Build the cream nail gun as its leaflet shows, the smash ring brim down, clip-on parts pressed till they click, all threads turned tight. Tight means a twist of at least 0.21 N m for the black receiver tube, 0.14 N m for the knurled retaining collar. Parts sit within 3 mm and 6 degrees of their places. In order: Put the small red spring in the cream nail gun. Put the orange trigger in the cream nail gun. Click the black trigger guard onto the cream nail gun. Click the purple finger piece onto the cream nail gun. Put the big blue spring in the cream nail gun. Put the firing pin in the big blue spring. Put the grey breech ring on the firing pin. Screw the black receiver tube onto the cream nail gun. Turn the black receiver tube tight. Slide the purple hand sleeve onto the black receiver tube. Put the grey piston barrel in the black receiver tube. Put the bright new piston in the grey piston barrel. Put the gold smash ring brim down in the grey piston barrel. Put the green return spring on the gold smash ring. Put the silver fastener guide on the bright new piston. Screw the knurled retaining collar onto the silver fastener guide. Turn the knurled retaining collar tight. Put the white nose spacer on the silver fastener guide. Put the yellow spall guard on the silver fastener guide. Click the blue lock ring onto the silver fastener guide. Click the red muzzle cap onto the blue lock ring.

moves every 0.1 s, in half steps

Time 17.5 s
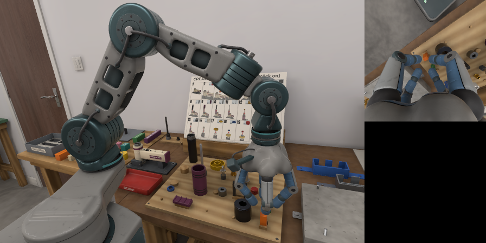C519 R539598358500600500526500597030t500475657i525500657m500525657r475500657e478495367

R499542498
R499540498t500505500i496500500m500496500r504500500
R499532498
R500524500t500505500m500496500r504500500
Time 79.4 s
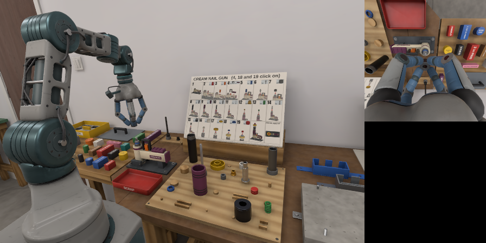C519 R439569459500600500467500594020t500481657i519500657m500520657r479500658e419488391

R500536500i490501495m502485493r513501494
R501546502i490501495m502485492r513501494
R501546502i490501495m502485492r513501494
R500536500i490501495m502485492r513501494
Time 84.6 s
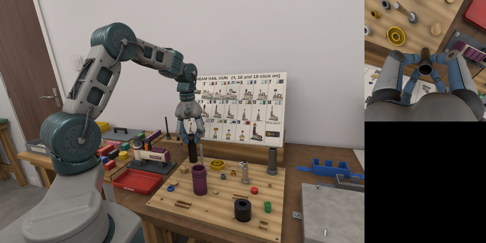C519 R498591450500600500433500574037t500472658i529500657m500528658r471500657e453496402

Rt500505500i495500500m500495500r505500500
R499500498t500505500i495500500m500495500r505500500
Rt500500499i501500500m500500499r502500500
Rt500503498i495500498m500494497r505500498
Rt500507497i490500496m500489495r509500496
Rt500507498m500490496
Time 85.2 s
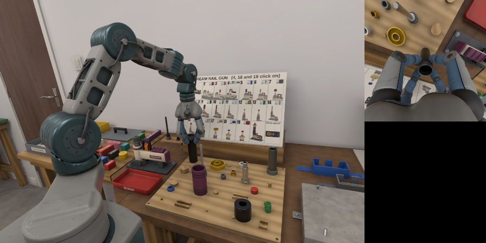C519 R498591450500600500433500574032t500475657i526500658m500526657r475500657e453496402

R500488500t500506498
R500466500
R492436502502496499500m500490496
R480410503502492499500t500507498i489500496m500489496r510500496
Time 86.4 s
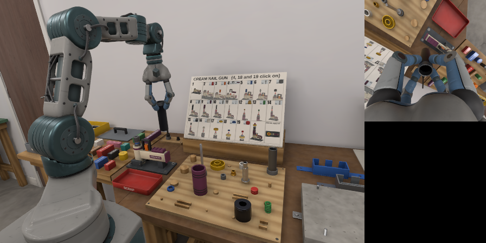C519 R469552454500600501419500559031t500475657i525500657m500525657r475500657e432487391

R407450514498486501500
R407456514500486500500
R412466513501486502500
R423480512500488500500
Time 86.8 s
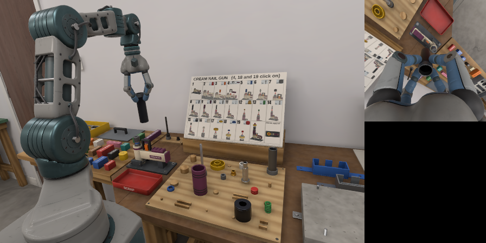C519 R449543457500600500414500551031t500475657i525500657m500525657r475500657e424485390

R439496510498488501500
R456508507500488500500
R474516505500490500500
R490520501500494500500
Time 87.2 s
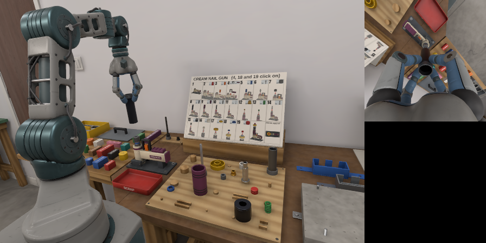C519 R439545459500600500410500543031t500475657i525500657m500525657r475500657e420485389

R499518498
hold
hold
hold
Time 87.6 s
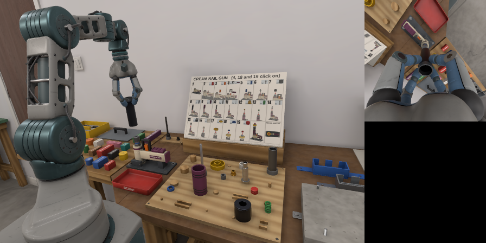C519 R439547459500600500409500542031t500475657i525500657m500525657r475500657e420485389

hold
hold
R500498500
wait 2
R502516499
R502532499
R502542499
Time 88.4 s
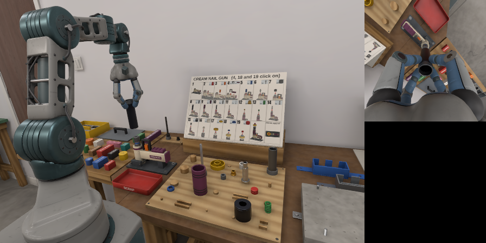C519 R439551459500600500410500543031t500475657i525500657m500525657r475500657e420486389

R502540499e493504504
R502532499
R500524500
R502518499
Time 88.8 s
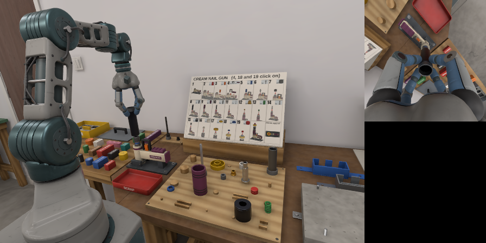C519 R439559459500600500409500542031t500475657i525500657m500525657r475500657e419486390

R501518498
R498522499
R498528501
R498528501
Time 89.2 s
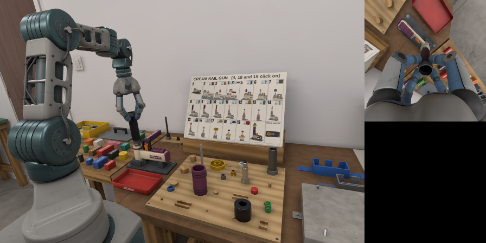C519 R439564459500600500409500542031t500475657i525500657m500525657r475500657e419487390

R499524498
R499520498
R500516500
R500508500
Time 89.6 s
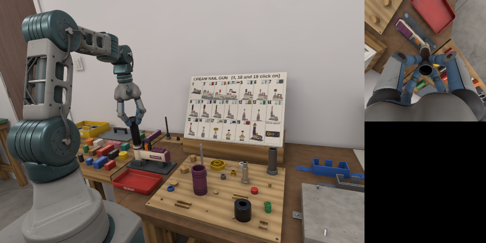C519 R439569459500600500410500543031t500475658i525500657m500525657r475500657e419487391

hold
hold
R498500501500542500500
R498500501500584500500
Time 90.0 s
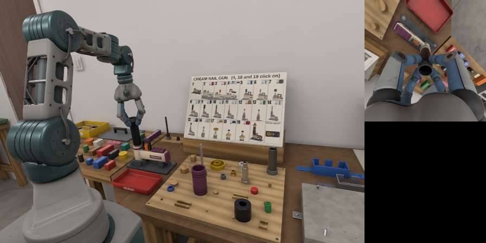C519 R439569459500600500420500560031t500475657i525500657m500525657r475500657e419487391

R498500499501604502500
R498500501501606502500
R498500501500606500500
R498500501500604500500e490508501
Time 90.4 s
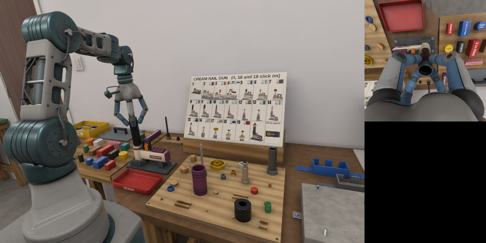C519 R439569459500600500484500599031t500475657i525500657m500525657r475500657e419488391

R498500501500604500500
R500500500500606500500
R500500500500606500500
R500500500502606499500
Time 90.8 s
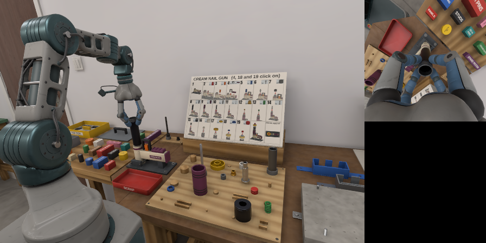C519 R439569459500600500557500582031t500475657i525500657m500525657r475500657e417489392

R500500500502606499500
R500500500500606500500
R500500500501606502500
R500500500500606500500
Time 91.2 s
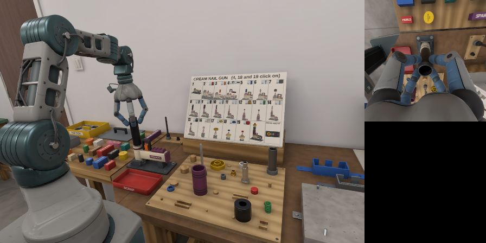C519 R439569459500600500598500518031t500475657i525500657m500525657r475500657e417489392

R500500500500604500500
R500500500500604500500e494508500
R500500500502606499500
R500500500502606499500
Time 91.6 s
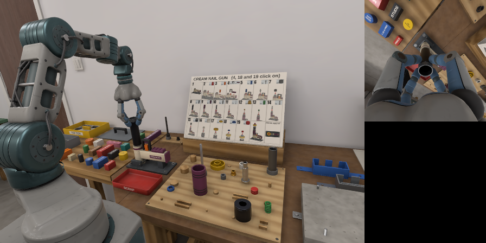C519 R439569459500600500583500445031t500476657i525500657m500526658r475500657e416490392

R500500500500606500500
R500502500500606500500t500506497i491501496m500491496r509501496
R500502500500606500500t500502499i497500499m500497499r503500499
R499500498500598500500t500499500i501500500m500501500r499500500
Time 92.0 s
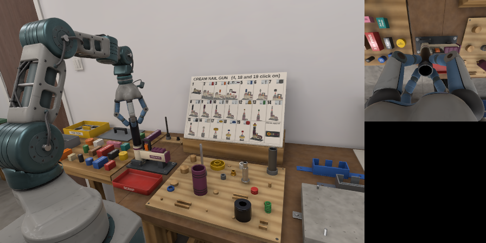C519 R439569459500600500522500402032t500475657i526500657m500526658r475500657e416491392

R500500500500562500500t500497500i503500500m500503500r497500500
R500500500500516500500t500495500i505500500m500505500r495500500
R500500500500460500500t500494500i505500500m500505500r494500500
R500500500500418500500t500496500i503500500r496500500e501502502
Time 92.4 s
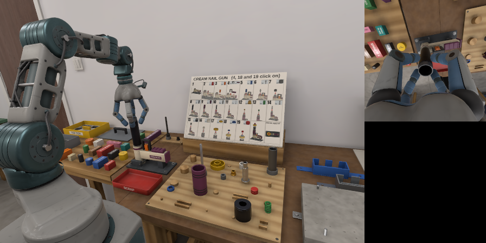C519 R439569459500600500524500403043t500469657i531500657m500531658r469500657e416491392

R500500500500398500500
R500500500500394500500
R502500499500394500500
R502500499500394500500
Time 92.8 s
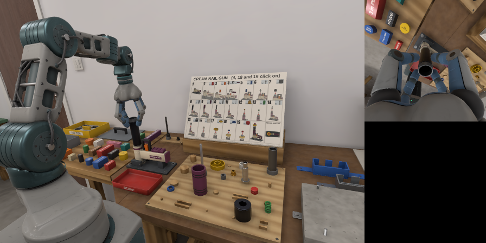C519 R439569459500600500585500447045t500468657i532500657m500532658r468500657e416490392

R500500500500394500500
R500500500500394500500e500500500
R500500500500394500500
R499500498500394500500
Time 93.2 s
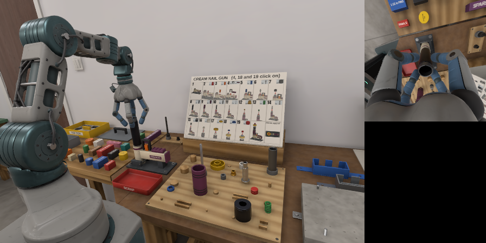C519 R439569459500600500598500522045t500468657i532500657m500532658r468500657e417490392

R500500500500394500500
R502500499498394501500
R500498500500394500500
R500500500500394500500e500500500
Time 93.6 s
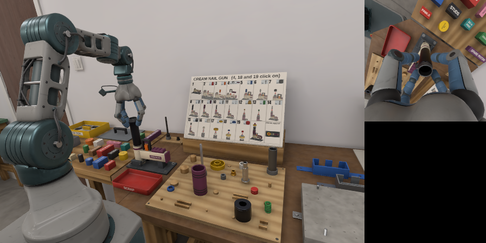C519 R439569459500600501554500584045t500468657i532500657m500532658r468500657e418488391

R500500500500394500500
R500500500500394500500
R500500500500394500500
R500500500499394498500
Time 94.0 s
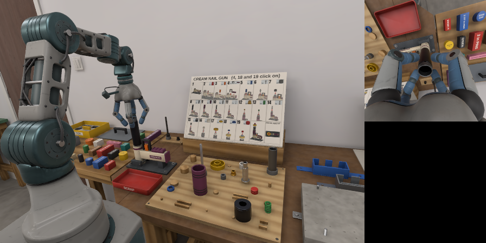C519 R439569459500600500480500598045t500468657i532500657m500532658r468500657e418488391

R500500500499394498500
R500500500500394500500
R500500500500394500500e501500502
R500500500500394500500
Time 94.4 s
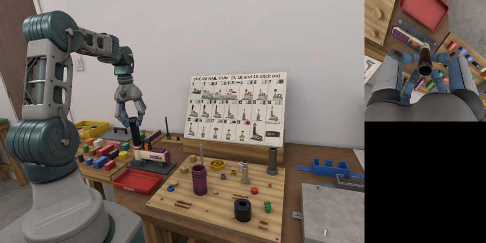C519 R439569459500600500417500555045t500468657i532500657m500532658r468500657e419487391

R498500501500394500500
R502500499500394500500
R502498499500394500500
R500498500500394500500t500505500i495500500m500494500r504500500
